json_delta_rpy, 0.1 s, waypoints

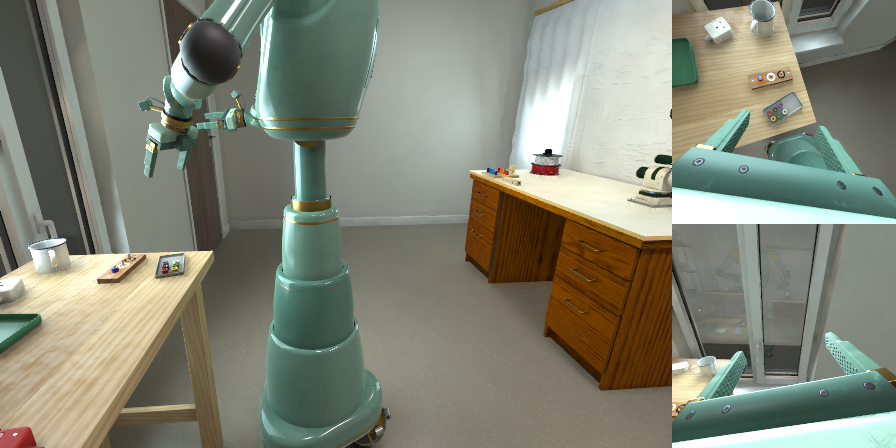R 412 -333 1210, 100 3 -7, 5 -96 27, 110. L 368 138 1104, 42 -22 -88, -43 -90 2, 91. Base. Camera -53 1054 1246, -2 -95 -31, -100 2 0

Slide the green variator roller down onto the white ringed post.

{"right": {"position": {"x": -0.5, "y": 0.2, "z": 0.5}, "rotation": {"roll": 0.0, "pitch": 0.0, "yaw": 0.1}}, "left": {"position": {"x": 1.8, "y": -11.9, "z": -3.2}, "rotation": {"roll": 2.0, "pitch": 1.9, "yaw": -2.5}}, "base": {"forward": 0.2, "left": 0.1, "turn_left": 0.0}}
